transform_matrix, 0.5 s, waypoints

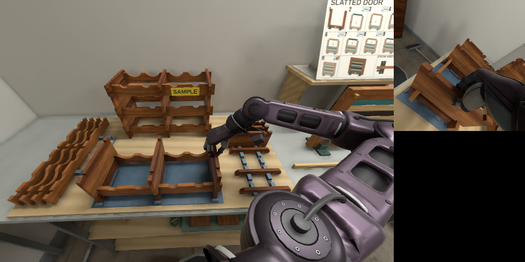R 302 -311 962, 0 2 -100, 63 78 2, 6, tips 12 30 104, 20 49 105, 4 49 105, -9 36 47, -17 32 48. Base. Head -42 42. Camera 112 -59 1349, 56 -49 -67, -66 -75 0
matrix: -0.779 0.627 0.003 0.302 0.627 0.779 0.018 -0.311 0.009 0.016 -1.000 0.962; gripper: 0.006; thumb: 0.012 0.030 0.104; index: 0.020 0.049 0.105; middle: 0.004 0.049 0.105; ring: -0.009 0.036 0.047; little: -0.017 0.032 0.048
base: 0.000 0.000 0.000
head: -0.727 0.734

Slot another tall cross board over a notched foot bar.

matrix: -0.779 0.627 0.003 0.302 0.627 0.779 0.018 -0.311 0.009 0.016 -1.000 0.954; gripper: 0.005; thumb: 0.009 0.021 0.103; index: 0.020 0.054 0.105; middle: 0.004 0.054 0.104; little: -0.016 0.030 0.049
